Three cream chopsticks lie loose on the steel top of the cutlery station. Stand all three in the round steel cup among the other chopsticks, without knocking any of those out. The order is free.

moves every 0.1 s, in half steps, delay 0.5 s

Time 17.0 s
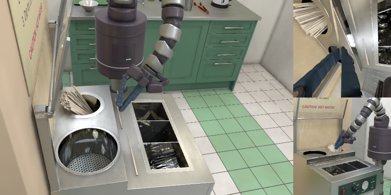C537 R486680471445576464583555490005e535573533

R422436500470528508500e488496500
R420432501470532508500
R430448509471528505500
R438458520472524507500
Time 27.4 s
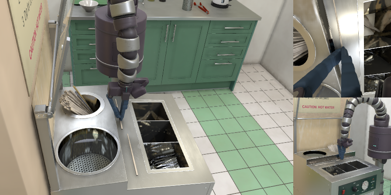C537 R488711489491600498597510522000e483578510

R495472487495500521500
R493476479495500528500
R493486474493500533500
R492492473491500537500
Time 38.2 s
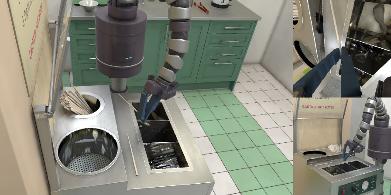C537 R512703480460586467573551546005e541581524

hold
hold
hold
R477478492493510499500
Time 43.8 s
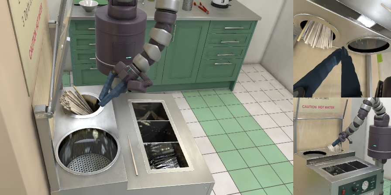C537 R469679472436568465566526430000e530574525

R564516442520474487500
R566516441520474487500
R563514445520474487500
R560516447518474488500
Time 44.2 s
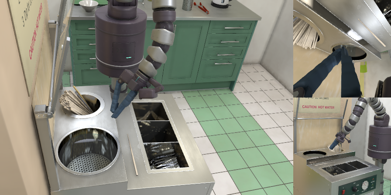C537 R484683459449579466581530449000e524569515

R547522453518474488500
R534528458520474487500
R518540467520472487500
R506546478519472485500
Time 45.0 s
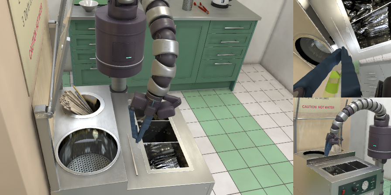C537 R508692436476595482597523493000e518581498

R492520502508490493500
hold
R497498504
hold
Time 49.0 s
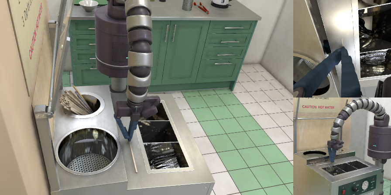C537 R499711457490600498597510522000e501586496

R499498462497500504500
hold
hold
R498496501
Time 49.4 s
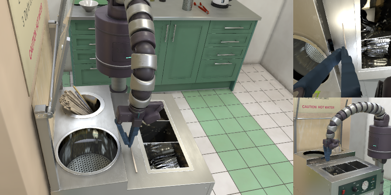C537 R500707444487599498597513522000e504591492

hold
R504498486494498497500
R510496469486498496500
R518496449480498493500
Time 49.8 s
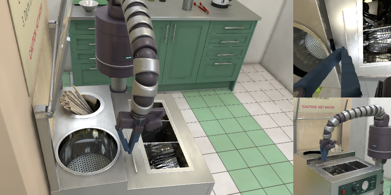C537 R500707437485599497596515522000e505601490

R523498435474496489500
R526498426470496487500
R526496426470496487500
R523498430471496489500
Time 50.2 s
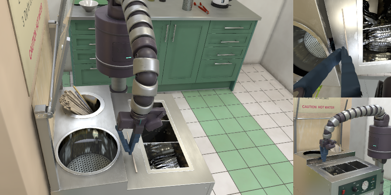C537 R501707434486599494596515522000e505600490

R521502434472498490500
R513512454479498491500
R505518477
R496516497
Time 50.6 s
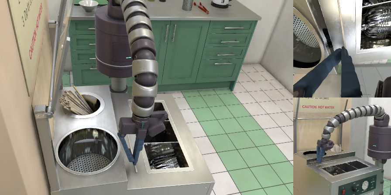C537 R507707419494597476597512522000e504601490

R495506512
R493498520500500500500
R494500526505500502500
R492500532511502503500
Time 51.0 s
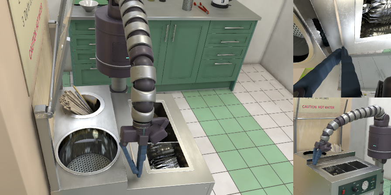C537 R511709408500592462597510522000e503608490

R494500535515502503500
R494502535515502503500
R493500533515502503500
R494500538515502503500
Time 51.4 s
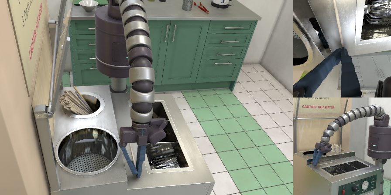C537 R510711410500592461597510522000e502607490

R493500536515500503500
R493500533515500503500
R495498523511502503500
R494488515511502503500
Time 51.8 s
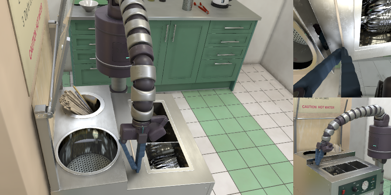C537 R509711417497595470597510522000e503605490

R494474506513502502500
R487470514514502504500
R478482542514502508500
R474492556515502510500
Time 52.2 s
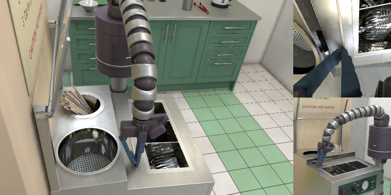C537 R508712424495598480597509522000e503605490

R474492549512500509500
R482494530508500507500
R492496514
hold
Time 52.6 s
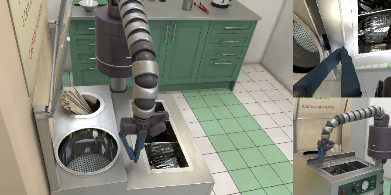C537 R506708427492599489597510522000e503607489

R498498501
hold
hold
R499518503500502500500
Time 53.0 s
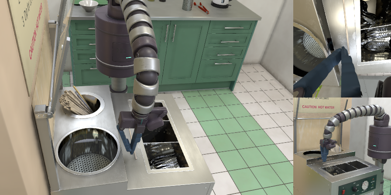C537 R502707436486599496596514522000e505600490

R500534504500504500500
R500528504
R502504504
R509500504500494500500
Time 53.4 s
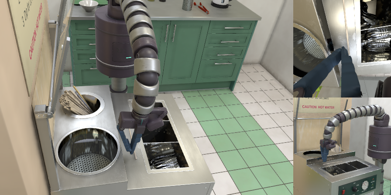C537 R502707436486599496596514522000e505600490

R520502503500486500500
R531502506503478501500
R542504509503474501500
R543504511502474499500
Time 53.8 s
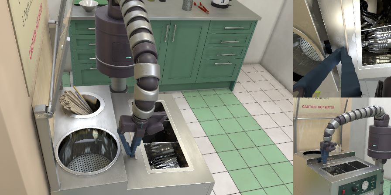C537 R503712437486599497597515520000e505606490

R537502514502476499500
R529502511502480499500
R522502506502486499500
R509500504
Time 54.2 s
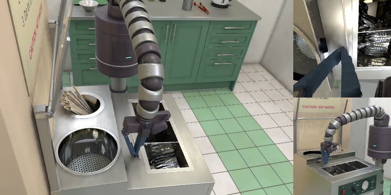C537 R508713437485599496594515532000e507606490

R501498502500498500500
hold
hold
R498480501494500510523
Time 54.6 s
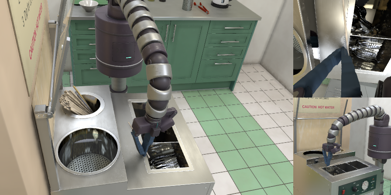C537 R516713439486599495587514547000e512606492

R500464500488500520500
R521470505484498525500
R536494512485500527500
R546506513486500528500
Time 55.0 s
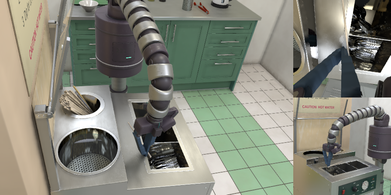C537 R517714439486599495586514549000e513607492

R543504513487498526500
R525500509490498515500
R506496503
hold
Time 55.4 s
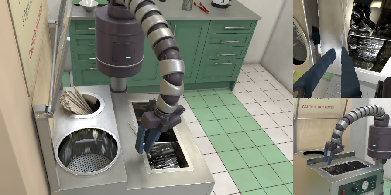C537 R519709440473595487583530548023e521601495

R496498502500500500500
R498500501
R495508496
R491518489
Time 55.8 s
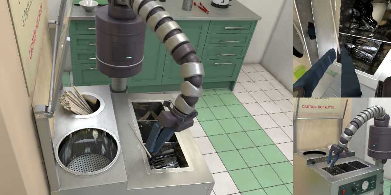C537 R527711442459589479577546545023e537609503

R486526487
R482528492
R485522494
R490516499
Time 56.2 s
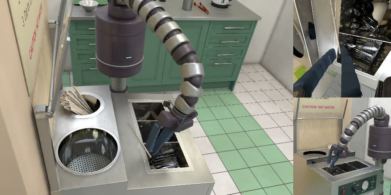C537 R527711442459589479577546545023e537609503

R495504498
hold
hold
R498496501500500500477
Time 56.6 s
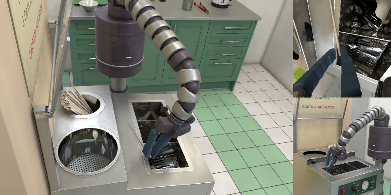C537 R524717439459589480577546545023e535618502

hold
hold
hold
hold
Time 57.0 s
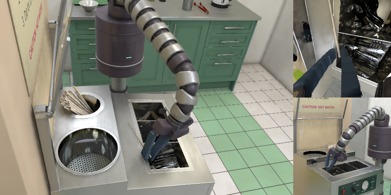C537 R524719439459589480577546545023e535621502

hold
R500494500
R506478503496504500500
R508458507493508499500
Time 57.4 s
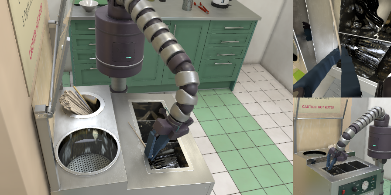C537 R523719439459589480577546545005e535621502

R490438508489512501500
R463426502483518502500
R443424497480520502500
R435430495480520502500
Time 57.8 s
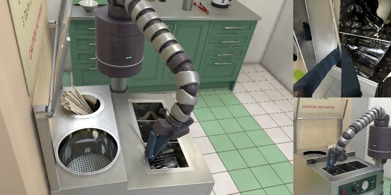C537 R524718439459589480577546544005e535621502

R443440495483520502500
R456456495488516502500
R476476497
hold
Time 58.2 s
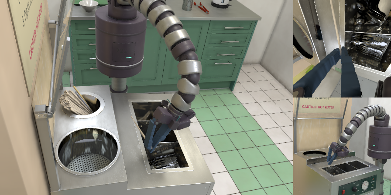C537 R520705439456586473581551530005e537604503

R496496502
hold
hold
hold
